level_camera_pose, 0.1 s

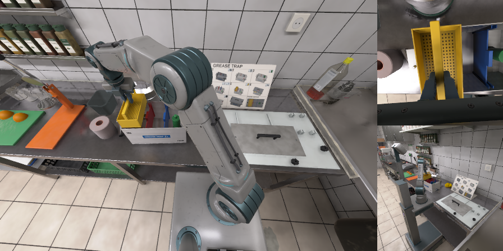R -290 432 460, -1 99 12, 100 0 3, 13. Base. Head 3 54. Camera 706, 0 81 58, 100 0 0
R427608365499599512600500503013 B500500500 E500500

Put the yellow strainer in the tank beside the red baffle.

R427613365499599512600500503000
